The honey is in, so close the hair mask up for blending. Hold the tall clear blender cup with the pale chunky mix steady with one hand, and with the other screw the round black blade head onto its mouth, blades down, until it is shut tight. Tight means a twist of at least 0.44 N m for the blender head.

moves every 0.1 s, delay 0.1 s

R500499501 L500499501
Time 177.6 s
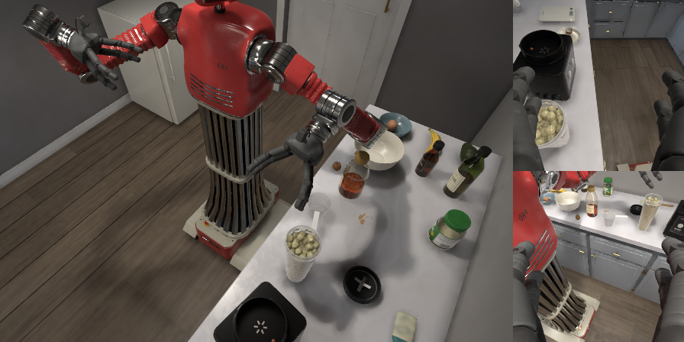C551 R405632457588543479479497402126t518426647i518574647m482574647r482426647e342671518 L512656368440551439427494568126t518574647i518426647m482426647r482574647e590682445

R500497501 L501497501
R501492501e500492501 L501492500e495500497
R501485501e500485502 L500485500e491497495
R500480501e500479503 L500480501e491491495
R500476501e499476501 L500475501e493486495
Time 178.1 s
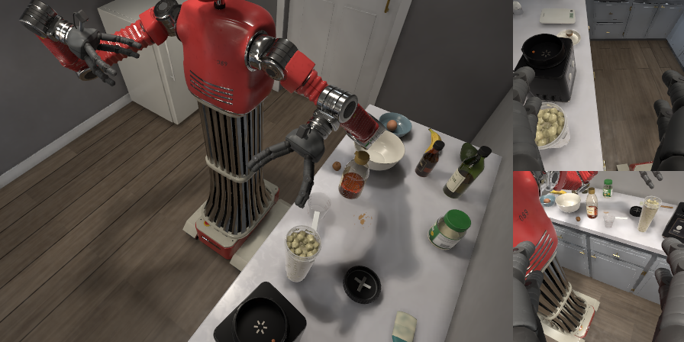C551 R405626457588543479479497402126t518426647i518574647m482574647r482426647e342665519 L512650368440551439427494568126t518574647i518426647m482426647r482574647e587680443

R500471500e499473499 L500471501e494481492
R501474500e500476499 L501474500e495482494
R501479500e500480501 L501479500e496485498
R500479501e500480501 L500480501e496485499
R500478501e500480501 L500478501e496484498
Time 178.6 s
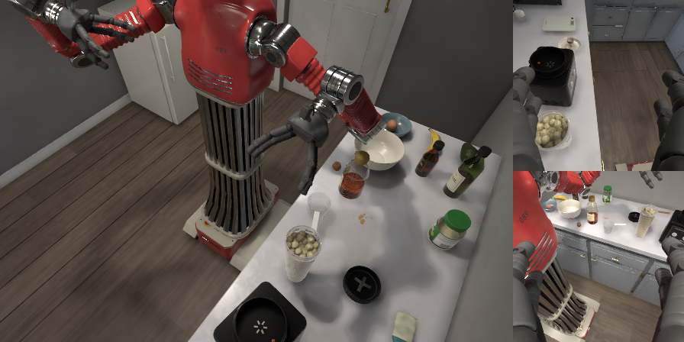C551 R405612457588543479479497402126t518426647i518574647m482574647r482426647e342652518 L512636368439551439427494568126t518574647i518426647m482426647r482574647e584670440

R501479501e500480501 L500478501e496484498
R501480500e500480501 L500480500e497484499
R500479500e500480501 L500479500e497484498
R500480501e500481501 L501479501e496485498
R500480501e500481501 L501480501e496485499
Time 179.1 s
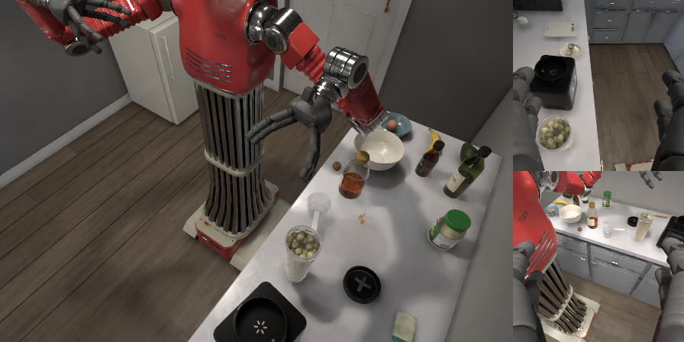C551 R405601457588543479479497402126t518426647i518574647m482574647r482426647e342640519 L512625368440551439427494568126t518574647i518426647m482426647r482574647e582661439

R500480501e500481501 L500480501e496485499
R501479501e500480501 L500479501e495485498
R501484501e500483503 L500484501e494489500
R500490500e500489503 L500489500e493494501
Le495500500
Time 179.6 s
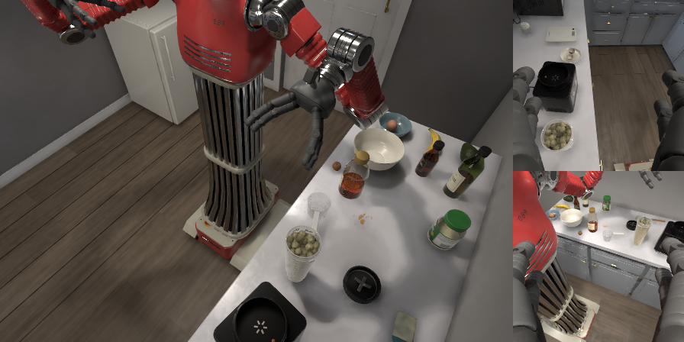C551 R405593457588543479479497402126t518426647i518574647m482574647r482426647e342631520 L511617368439551439427494568126t518574647i518426647m482426647r482574647e579654439

R501498501
R501498501
L501498501
hold
L502500501t500497500i500503500m500503500r500497500
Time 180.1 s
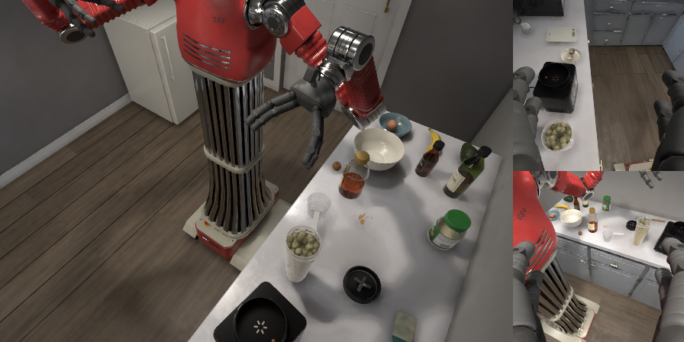C551 R405593457588543479479497402126t518426647i518574647m482574647r482426647e342631520 L512617368440551439427494568126t518574647i518426647m482426647r482574647e579654438

L507506498501499500500t500495500i500505500m500505500r500495500
L515516495502498500500i500504500m500504500r500496500
L525530492503497499500t500490503i500515504m500515504r500485504
L534542489505495499500t500499500i500501500m500501500r500499500
L537545488507493499500t500496501i500508502m500508502r500492502
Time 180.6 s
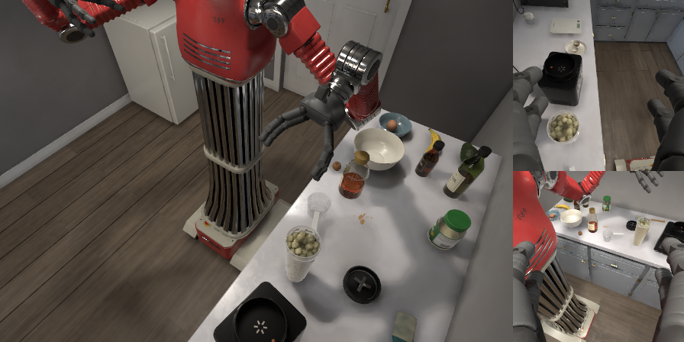C551 R405593457588543479479497402126t518426647i518574647m482574647r482426647e342631520 L522630364443554439423492564111t518565648i518437649m482437649r482563649e577662446

L537546488508492498500t500505499i500494498m500494498r500506498
L536545488508492498500t500503499
L535546488508490498500
L534547489509488497500
L534548489510487497500
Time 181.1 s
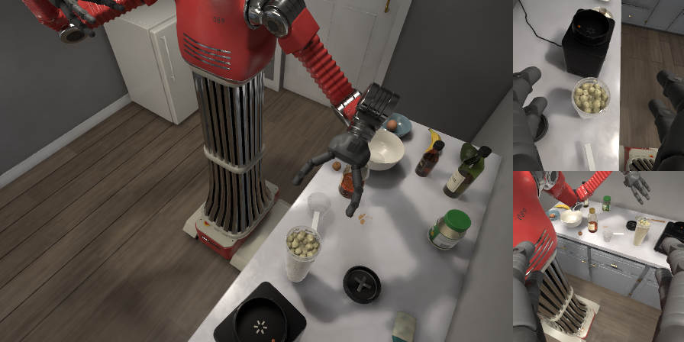C551 R405593457588543479479497402126t518426647i518574647m482574647r482426647e342631520 L542657357456566439413485548121t518569647i518432647m482432647r482568647e576669457

L534548489511486497500
L533547489511484497500
L532549489511482496500
L530549489511480496500e499501499
L529550490512478495500
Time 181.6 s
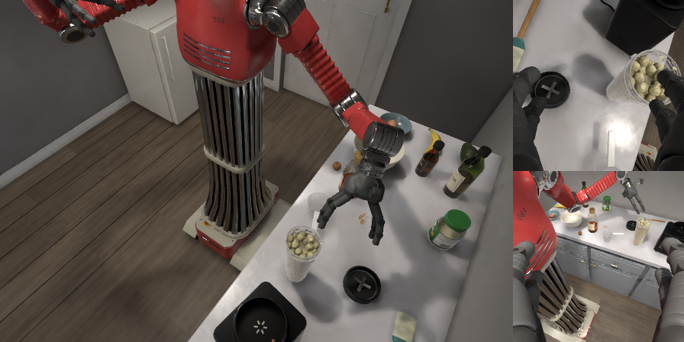C551 R405593457588543479479497402126t518426647i518574647m482574647r482426647e342631520 L562688350481582446402484511121t518569647i518431647m482431647r482569647e575670459

L528551490511476494500
L525553490510475493500
L520552491509475493500
L513542494506478494500
L507533497504483495500
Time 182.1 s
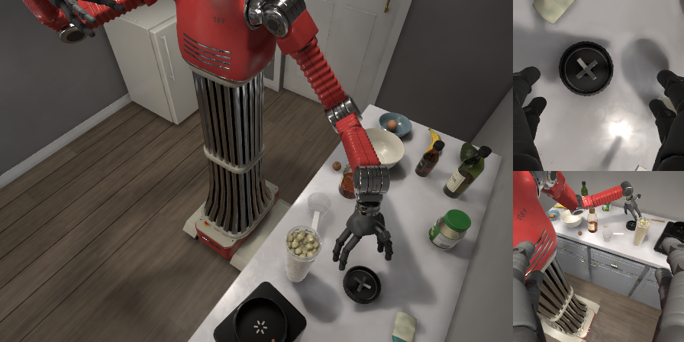C551 R405593457588543479478497402126t518426647i518574647m482574647r482426647e342631520 L574716346512590459406497466121t518569647i518431647m482431647r482569647e568674452

L503521499502490497500e491503494
L501511499501494498500e496501497
L500504500
hold
hold
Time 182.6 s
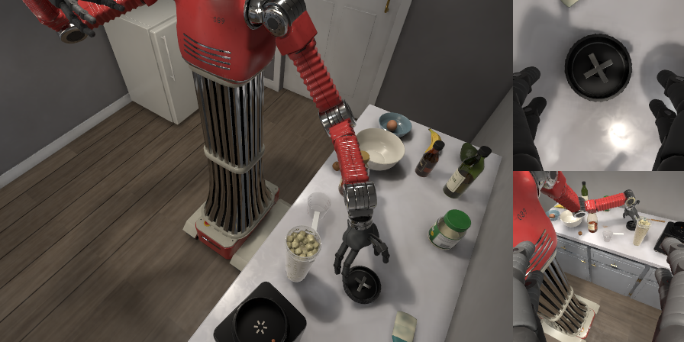C551 R405593457588543479479497402126t518426647i518574647m482574647r482426647e342631520 L575721346517591462409500459121t518569647i518431647m482431647r482569647e565675450

hold
hold
hold
L501498501
hold
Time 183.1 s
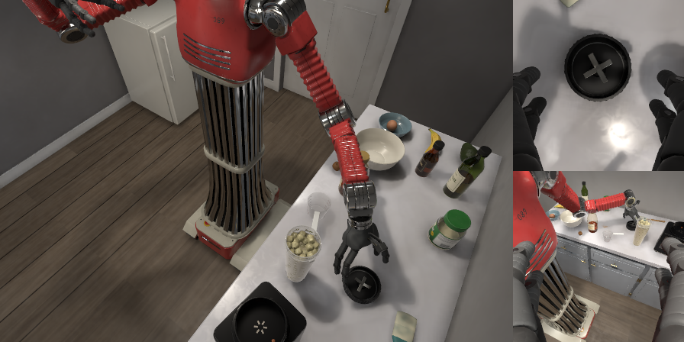C551 R405593457588543479479497402126t518426647i518574647m482574647r482426647e342631520 L575721346517591462409500459121t518569647i518431647m482431647r482569647e565675451

hold
L502505498
L503512495
L504520492
L506525490t500497500i500501500m500501500r500499500
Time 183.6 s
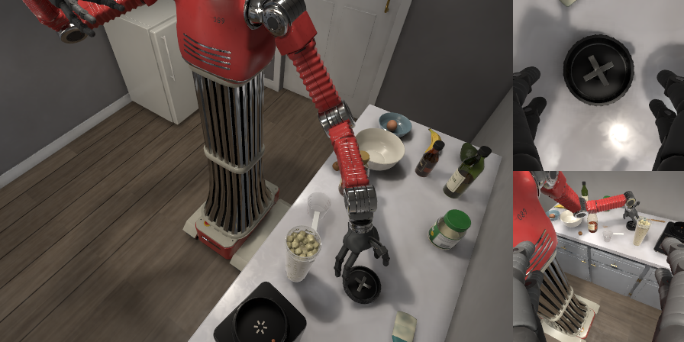C551 R405593457588543479479497402126t518426647i518574647m482574647r482426647e342631520 L576726344517591462409500459121t518569647i518431647m482431647r482569647e563675449

L505525489t500495500i500504500m500504500r500496500
L505520491
L504514494t500499500i500499500m500499500r500501500
L502508497t500493501i500512502m500512502r500488502
L501502499t500501500i500501500m500501500r500499500
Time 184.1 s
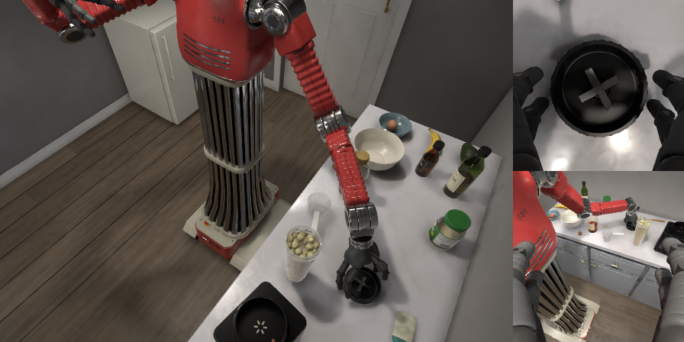C551 R405593457588543479479497402126t518426647i518574647m482574647r482426647e342631520 L578737340517591462409500459110t518563647i518436648m482436648r482564648e560674443

Lt500499500i500502500m500502500r500498500
Lt500489501i500516501m500516501r500484501
Lt500501500i500498499m500498499r500502499
Lt500501499i500498498m500498498r500502498
Lt500497500i500505500m500505500r500494500
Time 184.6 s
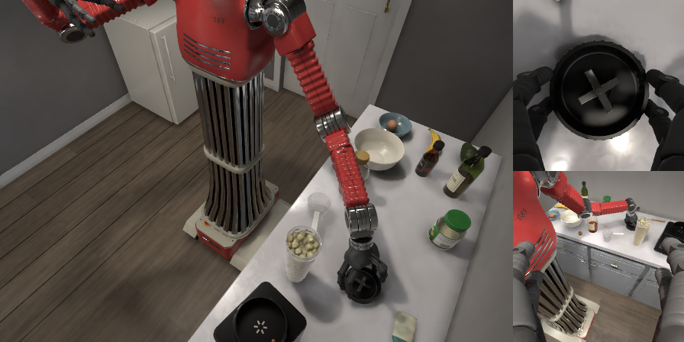C551 R405593457588543479479497402126t518426647i518574647m482574647r482426647e342631520 L578737339517591461409500459103t518560647i518441647m482441647r482559647e560674443

Lt500480500i500529500m500529500r500471500
Lt500465497i500549493m500549493r500451493
Lt500465496i500550490m500551490r500448491
hold
Li500549490m500549491
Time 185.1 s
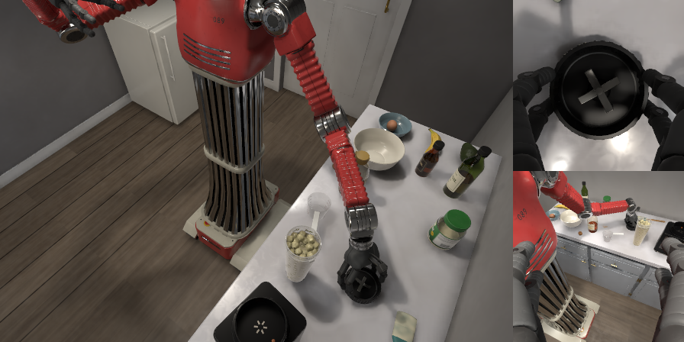C551 R405593457588543479479497402126t518426647i518574647m482574647r482426647e342631520 L578736339517591461409500459090t519553647i518447648m482447648r482555647e560674443

hold
hold
hold
hold
L500500500500500500500e507496500
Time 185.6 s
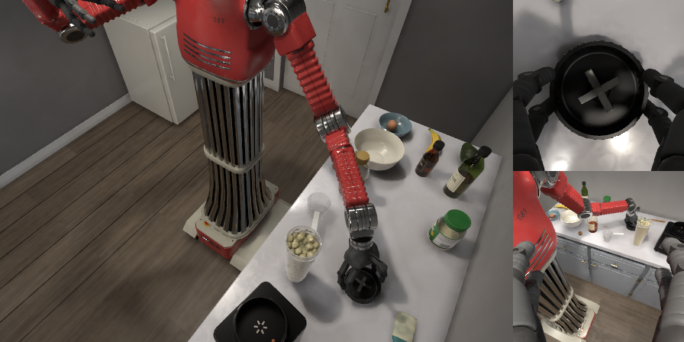C551 R405593457588543479479497402126t518426647i518574647m482574647r482426647e342631520 L578736339517591461409500459090t519553647i518447648m482447648r482554647e560674443

Le516490500
Le520485499
Le521483498
Le520482497
Le518482496
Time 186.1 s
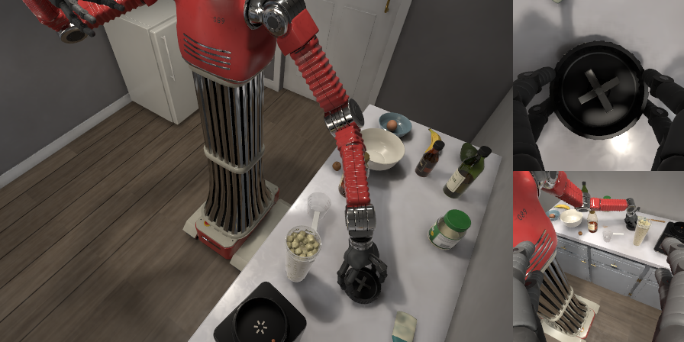C551 R405593457588543479479497402126t518426647i518574647m482574647r482426647e342631520 L578736339518590461409500459090t519553647i518447648m482447648r482554647e570667443

Le517480494
Le515480494
R501500499t500503500i500497500m500497500r500503500 L501498501e512483495
R503503498499499500500t500505500i500495500m500495500r500505500 L501493501e508489498
R506507496 L499484502e509491502
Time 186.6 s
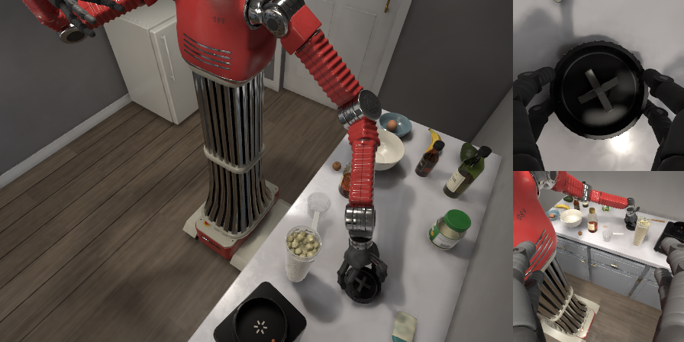C551 R406594456588543480479496402125t518429647i518570647m482570647r482430647e342632519 L578736340518591462409500459089t519553647i518447648m482447648r482555647e577657440

R509513494498498500500t500503500 L497471503e513488505
R513522491496496499500t500507502i500489503m500489503r500511503 L494461509e519484510
R519531487495494498500t500499500i500499500m500499500r500501500 L488452516499501501500e523482516
R524537483493492498500t500499500i500499500m500499500r500501500 L481450524497502503500e524485526
R524536483492492499500t500509502i500485502m500485502r500515502 L478455529494504507500
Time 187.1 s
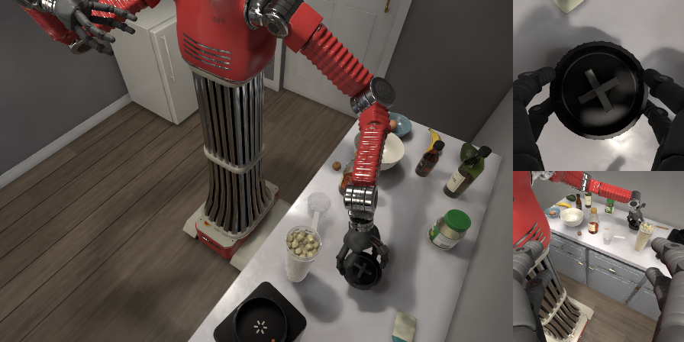C551 R416610449591539486490487401116t518433647i518565648m482565648r482435648e348642516 L571713348513590458408496461089t519553647i518447648m482447648r482554647e588650448

R525538483492492498500t500501499i500502499m500502499r500498499 L475459534491506511500
R526538484492492498500 L474463537488508513500
R527538483492492498500 L471466541487509514500e504515560
R526538483491492497500 L469469543486509515500e499513562
R526538484491492497500t500499500 L468472543485509516500e494512564
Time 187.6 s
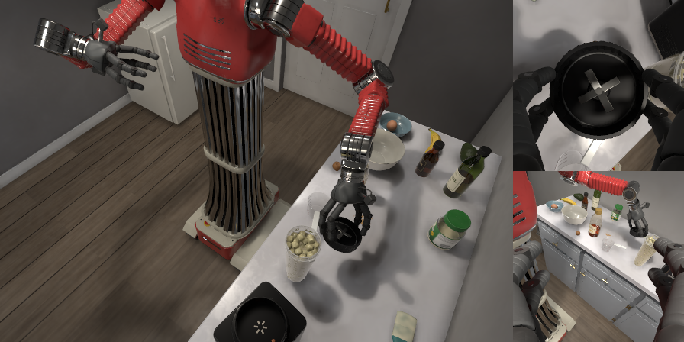C551 R430632439594533495505472404117t518433646i518567647m482567647r482433647e361656510 L554694369484577439408465480089t519553647i518447648m482447648r482554647e593655478

R526537484491492497500 L467476544484510516500e489510566
R527535485491492497500 L466479545484511517500e486505565
R528535485491492496500 L465481545484511518500e480504565
R526533486491493496500 L466484543484510517500
R522528488492494497500 L470488537485509515500
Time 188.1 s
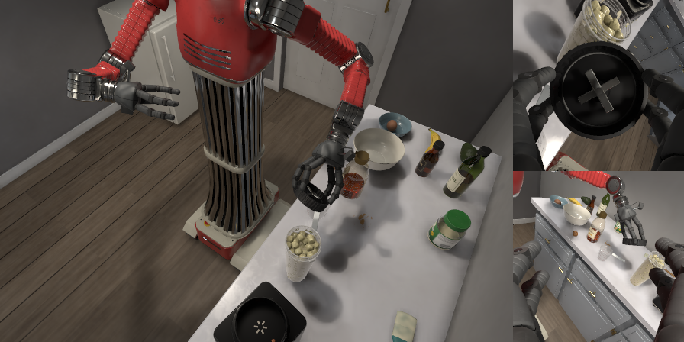C551 R445651431597525505516455412118t518433647i518567647m482567647r482433647e376665504 L535684392451547427423437511089t519553647i518447648m482447648r482554647e584658513

R521525490493495497500 L473490533487509514500e485493538
R521524490493495497500 L475493531488508514500e472506535
R521523491493495497500 L475494531487508514500e455521534
R520522492493495497500 L474494530487508514500
R523524491493495496500 L470496532485510516500t499468496i501549490m501549490r501449490
